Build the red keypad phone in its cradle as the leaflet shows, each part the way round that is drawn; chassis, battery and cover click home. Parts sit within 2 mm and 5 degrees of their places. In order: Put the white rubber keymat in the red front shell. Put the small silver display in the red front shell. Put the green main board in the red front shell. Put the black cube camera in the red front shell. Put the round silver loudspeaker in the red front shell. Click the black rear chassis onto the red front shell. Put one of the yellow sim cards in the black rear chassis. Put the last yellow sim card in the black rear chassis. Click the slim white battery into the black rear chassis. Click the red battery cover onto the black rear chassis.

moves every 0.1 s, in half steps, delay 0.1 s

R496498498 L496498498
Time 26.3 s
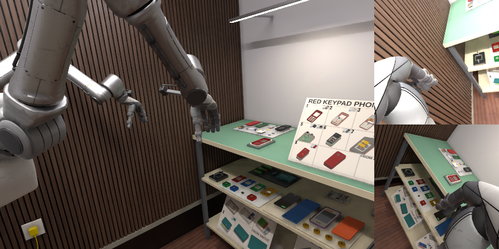C514 R508560437499600500542500591104t509490633i525612635m507613635r489613631e464458352 L431566535499600500458500409104t509510633i525388635m506387635r489387631e340474509

R496494498 L496494498
R496484498e504488504 L498484500e504490500
R498470500e506474504 L498472500e504476500
R498458498e506462504 L496458498e504464500
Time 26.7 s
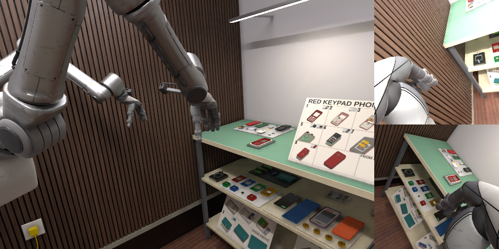C514 R508558437499600500542500591104t509490633i525612635m507613635r489613631e463457352 L431564536499600500458500409104t509510633i525388635m506387635r489387631e340473508

R496450498e502456504 L496450498e502458500
R496442498e498452504 L496442498e500454498
R496446500e500454506 L496448500e502458500
R496452500e504458504 L496454500e504460500
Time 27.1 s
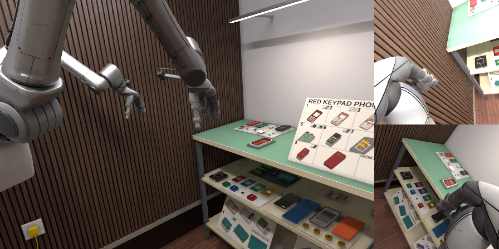C514 R508547437499600500542500591104t509490633i525612635m507613635r489613631e463447352 L431554535499600500458500409104t509510633i525388635m506387635r489387631e339464508

R498456498e506460504 L498456500e506462500
R498456498e506460504 L498456498e504460500
R496456498e506458504 L498456498e504462500
R496456498e506458504 L496456498e504460500
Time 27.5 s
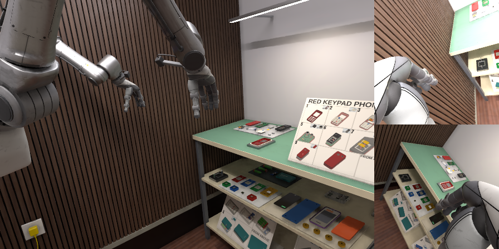C514 R508538437499600500542500591104t509490633i525612635m507613635r489613631e462438352 L431545535499600500458500409104t509510633i525388635m506387635r489387631e339455508

R496454498e506458504 L496454498e504460500
R496454498e506458504 L496454498e504460500
R496454500e506458504 L496454500e504460500
R496456500e506460504 L496456500e504462500
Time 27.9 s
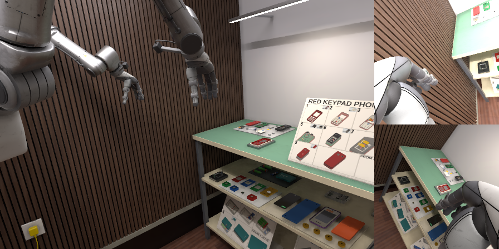C514 R508529437499600500542500591104t509490633i525612635m507613635r489613631e462429352 L431536535499600500458500409104t509510633i525388635m506387635r489387631e339445508

R498458498e508462505 L498460500e506464502
R498466498e514466503 L498468498e508468505
R496480498e514480503 L496480498e508480503
Re508494505
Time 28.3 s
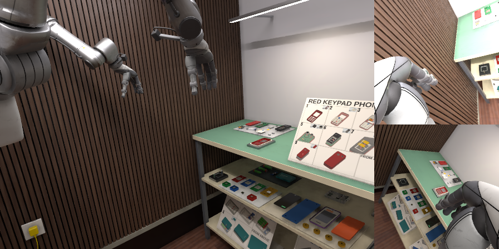C514 R508522437499600500542500591104t509490633i525612635m507613635r489613631e463421352 L431529535499600500458500409104t509510633i525388635m506387635r489387631e340437508

hold
hold
hold
hold
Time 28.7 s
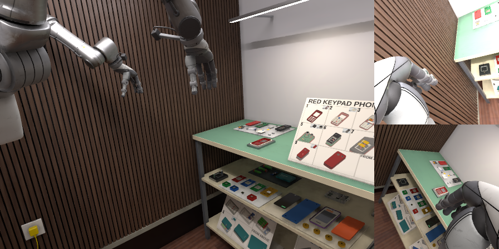C514 R508522437499600500542500591104t509490633i525612635m507613635r489613631e464420352 L431529535499600500458500409104t509510633i525388635m506387635r489387631e340436509

B502498500
B508493500
B518485499
B527477499
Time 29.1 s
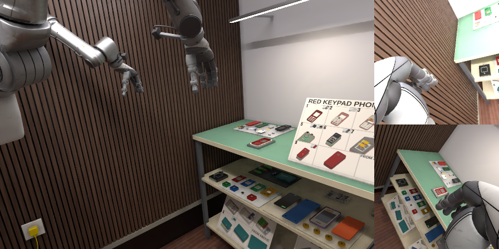C514 R509521438500600501542500591104t509490633i525612635m507613635r489613631e465420353 L432528536500600500458500409104t509510633i525388635m506387635r489387631e341436509

B535471499
B542465498
L502500500 B548460498
B551457498
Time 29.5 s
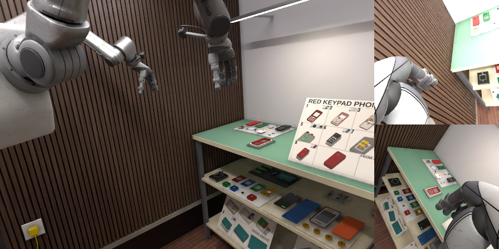C514 R529522446499600500542500591104t509490633i525612635m507613635r489613631e482420360 L453529545499600500458499409104t509510633i525388635m506387635r489387631e358436517

B552456498
B551457498
B550459498
B545462498
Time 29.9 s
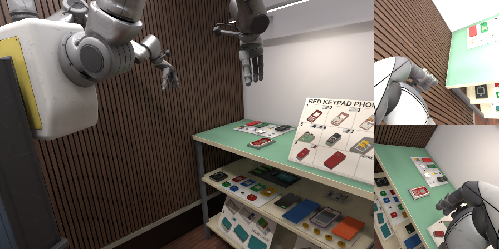C514 R555522457499600500543500590104t509490633i525612635m507613635r489613631e506420371 L479529556499600500458500409104t509510633i525388635m506387635r489387631e384436529

B539467498
B532473499
B524481499
B514488500
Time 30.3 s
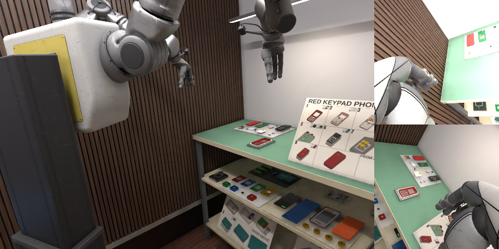C514 R574522465499600500543500590104t509490633i525612635m507613635r489613631e525420379 L498529564499600500457499410104t509510633i525388635m506387635r489387631e404436538

hold
hold
hold
hold
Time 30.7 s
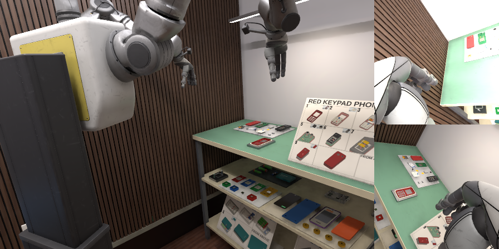C514 R575521466499600500543500590104t509490633i525612635m507613635r489613631e529419381 L500528565499600500457500410104t509510633i525388635m506387635r489387631e408435540

hold
hold
hold
L496502494498502498500
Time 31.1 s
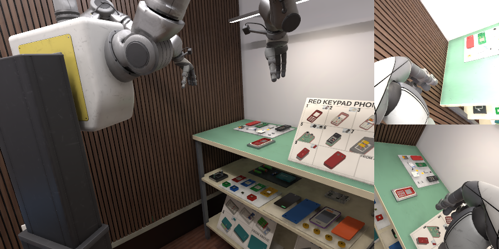C514 R576522466499600500543500590104t509490633i525612635m507613635r489613631e530420381 L501529565499600500457499410104t509510633i525388635m506387635r489387631e409436540

L499508488496504498500
L505518484494508498500e507528515
L515526481494510498500e507538519
L522534475492512495500e506546523
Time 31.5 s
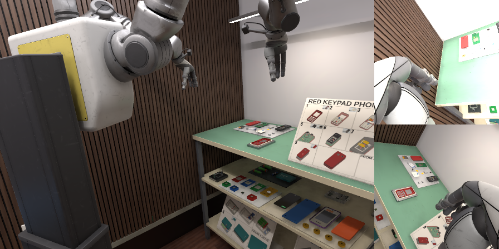C514 R575521466499600500543500590104t509490633i525612635m507613635r489613631e530420381 L502531563500600497454497411104t509510633i525388635m506387635r489387631e409438541

L524540470488516495500e504552526
L525542466486518493500e502560530
R494496498 L525544460485520489500e500570532
L527548456485520487500e498580532
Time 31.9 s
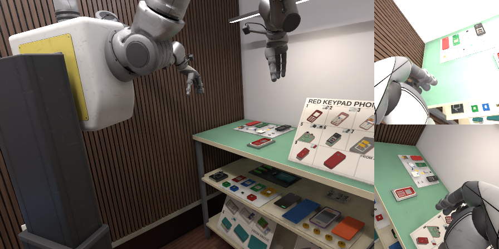C514 R576522466499600500543500590104t509490633i525612635m507613635r489613631e530420381 L508540556503599489443492418104t509510633i525388635m506387635r489387631e409448546

L529548454483520487500e498592532
L531548452481522485500e496598530
L532548450481522481500e492606528
L530546452482520477500e484612525
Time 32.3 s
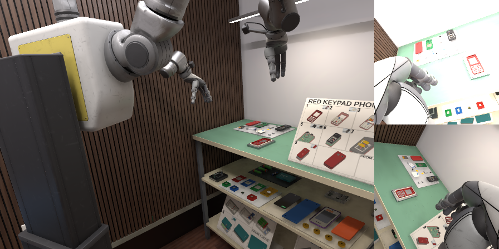C514 R576522466499600500543500590104t509490633i525612635m507613635r489613631e530420381 L515550546509597476431489429104t509510633i525388635m506387635r489387631e409465552

Re506502506 L527540454480520472500e478624521
L523536460480518471500e477632514
L518534467482514469500e472640506
L516532477484510467500e464638497
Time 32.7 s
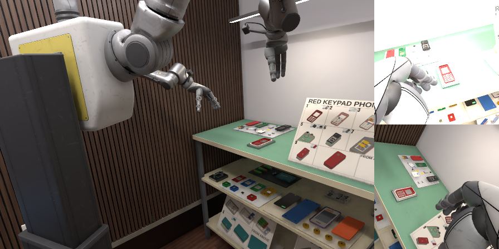C514 R576521466499600500543500590104t509490633i525612635m507613635r489613631e530420381 L522558537521590461420493440104t509510633i525388635m506387635r489387631e404489557

L509534487484506467500e461644487
L500536496484502467500e454644477
L490542505482496467500e448648464
L479550511482490469500e445648450
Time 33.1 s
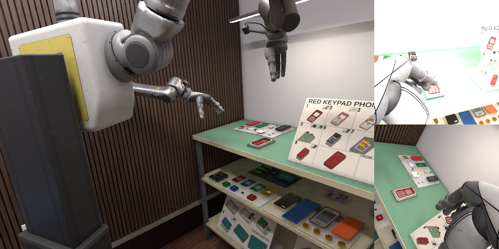C514 R576522466499600500543500590104t509490633i525612635m507613635r489613631e530420381 L524565535539578451418505444104t509510633i525388635m506387635r489387631e396517555

L469562516480484472500e442644438
L456574521476480476500e439638425
L445584518473476478500e438632413
L437592516473472482500e437624401
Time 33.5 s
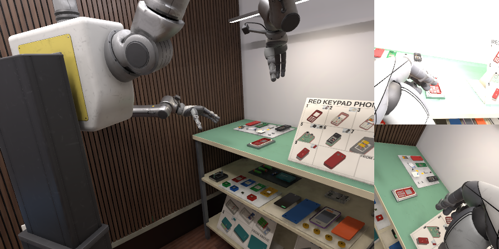C514 R576522466499600500543500590104t509490633i525612635m507613635r489613631e530420381 L519578538557562446426510434104t509510633i525388635m506387635r489387631e384546543

L427600513473470486500e436614391
L415608512473468488500
L401616509475466490500
L389620504476464494500
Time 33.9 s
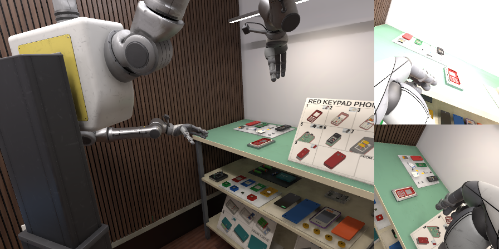C514 R576522466499600500543500590104t509490633i525612635m507613635r489613631e530420381 L504599541573545450442502418104t509510633i525388635m506387635r489387631e370569522

L380624497476462496500
L370624489478462500500
L361624478482464503500
L356622468483464507500
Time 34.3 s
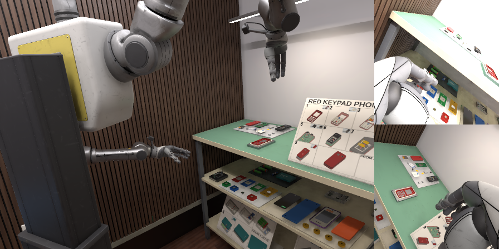C514 R576522466499600500543500590104t509490633i525612635m507613635r489613631e530420381 L479624541585538464465489407104t509510633i525388635m506387635r489387631e356582495

L351618457483466509500
L348612445485466511500
L344604437487468513500
L347596427487470513500
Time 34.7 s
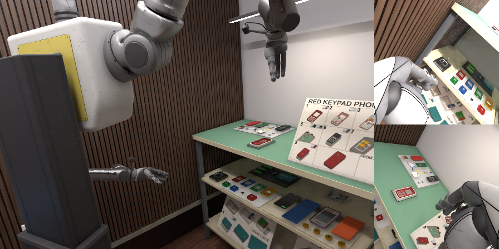C514 R576522466499600500543500590104t509490633i525612635m507613635r489613631e530420382 L448648533589541481490477403104t509510633i525388635m506387635r489387631e344586467

L349586421487474515500
L354576415489476515500
L362564414489478515500
L370554412489480517500
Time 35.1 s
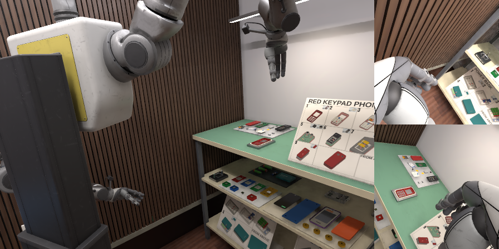C514 R576522466499600500543500590104t509490633i525612635m507613635r489613631e530420382 L417665517587549493510469405104t509510633i525388635m506387635r489387631e336582443

L380544415491482515500
L388534418493484516500
L399528423493486514500
L415520432493488512500
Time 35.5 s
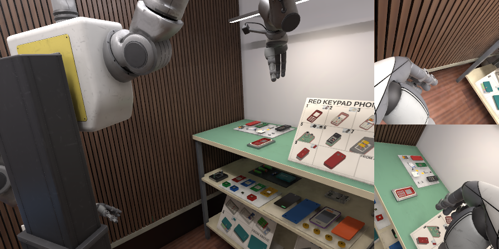C514 R576522466499600500543500590104t509490633i525612635m507613635r489613631e530420382 L393674500581559500526466410104t509510633i525388635m506387635r489387631e332575425

L428514441493490510500
L441510450495494510500
L453508461497496508500
L466506471498496504500
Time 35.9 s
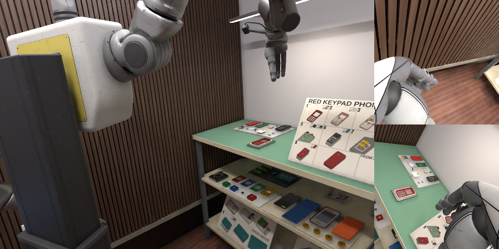C514 R576522466499600500543500590104t509490633i525612635m507613635r489613631e530420382 L378677489576565503534464413104t509510633i525388635m506387635r489387631e331569415

L481502487498498502500
L490500495
L498500500
hold
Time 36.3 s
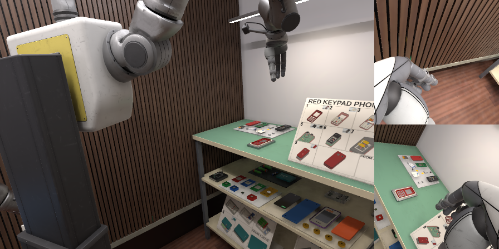C514 R576522466499600500543500590104t509490633i525612635m507613635r489613631e530420382 L375678486575566503535464414104t509510633i525388635m506387635r489387631e330567413

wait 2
R496500502
R495504508502498500500 L498500500
R493510516504496498500
R490516525504494498500
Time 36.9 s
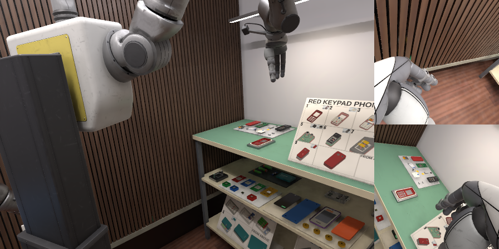C514 R575522467499600501542499591104t509490633i525612635m507613635r489613631e531421382 L375678486575566503535464414104t509510633i525388635m506387635r489387631e330567413

R488522533506492498500
R485528541508490499500
R483530547512490497500
R480530553514490497500
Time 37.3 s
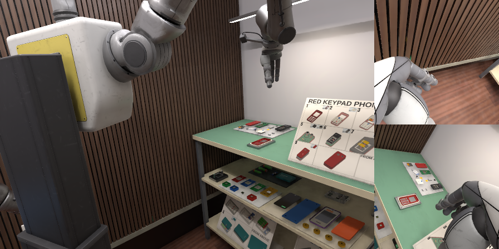C514 R573528474500600506537495593104t509490633i525612635m507613635r489613631e538427382 L375678486575566503535464414104t509510633i525388635m506387635r489387631e330567413

R476530558516490497500
R474530560518490497500e561586490
R473528562520492495500e561602484
R476524560522496496500
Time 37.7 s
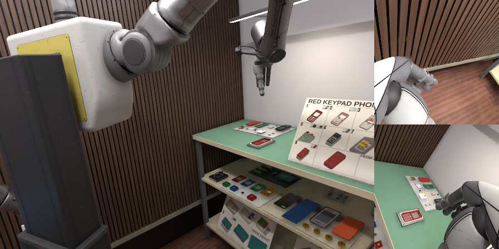C514 R569534487501598517530483594104t509490633i525612635m507613635r489613631e550441381 L375678486575566503535464414104t509510633i525388635m506387635r489387631e330567413

R478518559524500496500
R482512555526504496500
R489508547526508496500e535640482
R495502538524514498500e524648480
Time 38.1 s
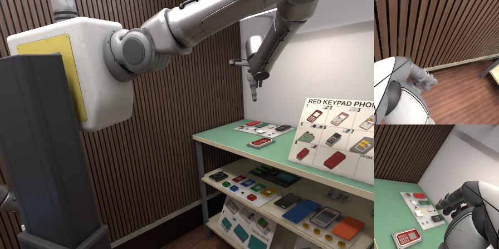C514 R566538499504594534530467589104t509490633i525612635m507613635r489613631e560464377 L375678486575566503535464414104t509510633i525388635m506387635r489387631e330567413

R506500523522520498500e510652477
R518502507520524499500e496658478
R529504492518528499500e482654475
R536508476514532501500e468652474
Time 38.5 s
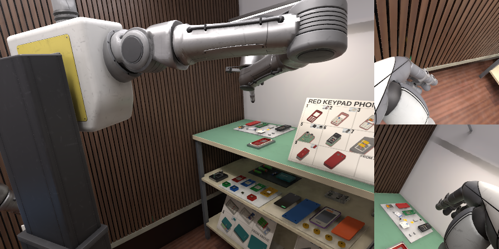C514 R569538503510588546542454578104t509490633i525612635m507613635r489613631e563495373 L375678486575566503535464414104t509510633i525388635m506387635r489387631e330567413

R543514461510536503500e454654475
R548524443506538506500e440648476
R549534427501542508500e427640477
R546544413497542512500e417630478
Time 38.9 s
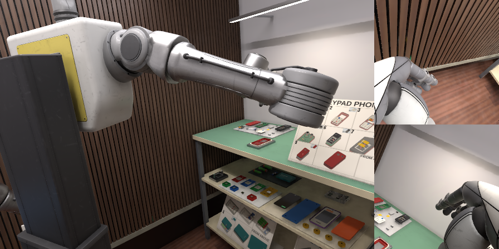C514 R579542494519586548562452562104t509490633i525612635m507613635r489613631e554525368 L375678486575566503535464414104t509510633i525388635m506387635r489387631e330567413

R539554401493542514500e411618484
R532562392491540515500e405606485
R522566387489538517500e405592489
R510570384484536521500e404580493
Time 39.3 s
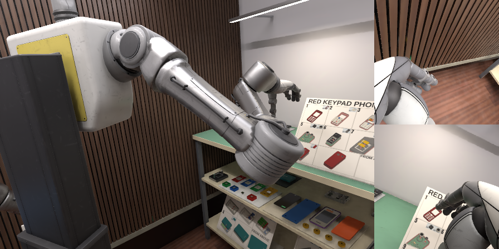C514 R587553472522590539582462543104t509490633i525612635m506613635r489613631e536550364 L375678486575566503535464414104t509510633i525388635m506387635r489387631e330567413

R498572384484534521500e406570497
R488570389484532521500e408558497
R481568394484528521500e416548500
R475560404484524521500e424538503
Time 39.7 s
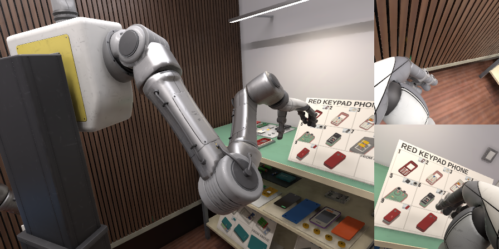C514 R587569448515595526595479525104t509490633i525612635m506613635r489613631e515565362 L375678486575566503535464414104t509510633i525388635m506387635r489387631e330567413

R472554416487520519500e431532505
R471546428489518517500e441524506
R472538440491514515500e452518505
R475528454491510513500e464512503
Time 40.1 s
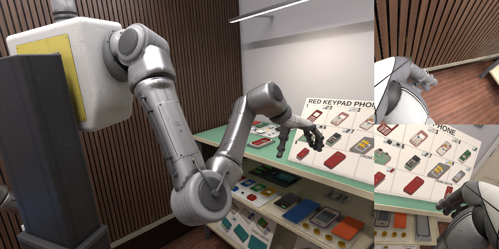C514 R581580430504598517599494512104t509490633i525612635m506613635r489613631e500572362 L375678486575566503535464414104t509510633i525388635m506387635r489387631e330567413

R480518469493506510500e476508502
R489510483496504506500
R494504494498502502500
hold
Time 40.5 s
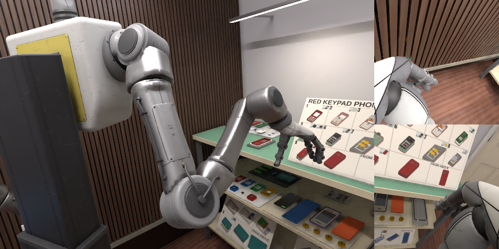C514 R577584424499599514600500508104t509490633i525612635m506613635r489613631e493574363 L375678486575566503535464414104t509510633i525388635m506387635r489387631e330567413

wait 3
R500498502
R500498504
hold
R498498502
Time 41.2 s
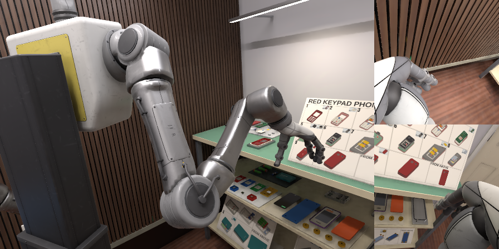C514 R577584424499599514600500508104t509490633i525612635m506613635r489613631e494574363 L375678486575566503535464414104t509510633i525388635m506387635r489387631e330567413

hold
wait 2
B504500507
B512502521
B521504538
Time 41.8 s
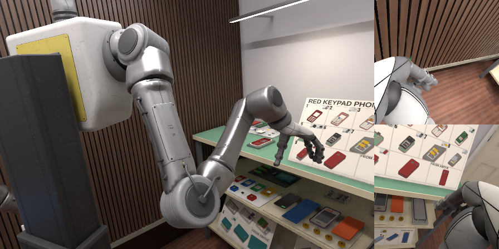C514 R577584425499599514600500509104t509490633i525612635m506613635r489613631e494574364 L375678486575566504536464414104t509510633i525388635m506387635r489387631e330567413

B529505552
B536506563
B540507570
B541508572
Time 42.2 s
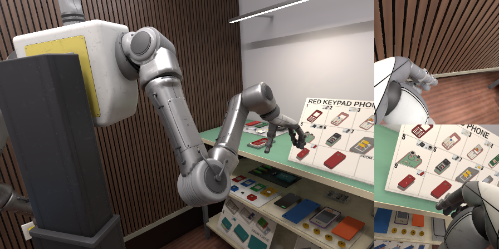C514 R578584459497599514597500522104t509490633i525612635m506613635r489613631e504574387 L369678491574566514547464420104t509510633i525388635m506387635r489387631e335567413

B540508571
B537507566
B532506557
B525504544
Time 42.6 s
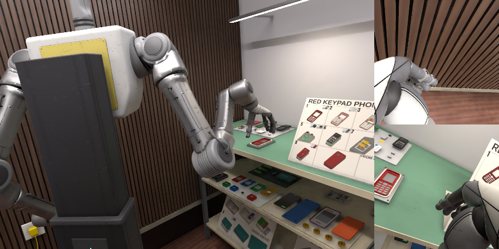C514 R570584509494599512591500541104t509490633i525612635m506613635r489613631e513574422 L359678497570566529562464431104t509510633i525388635m506387635r489387631e342567413

B516502528
B508500512
B510495504
B521486503
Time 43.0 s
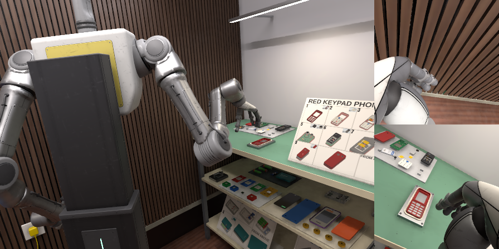C514 R564584530493599512587500549104t509490633i525612635m507613635r489613631e514574438 L355678500567566535568464437104t509510633i525388635m506387635r489387631e345567414

B534478505
B540474506
B538476506
B529482505
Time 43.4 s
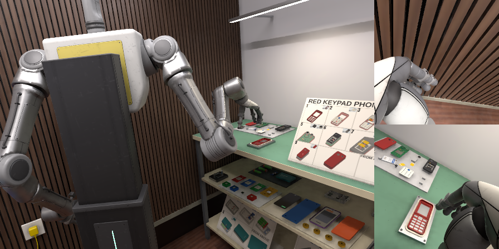C514 R571584543493599512586500551104t509490633i525612635m506613635r489613631e523574452 L362678510566566536569464438104t509510633i525388635m506387635r489387631e353568425

B514491503
hold
B500500500
B502499500
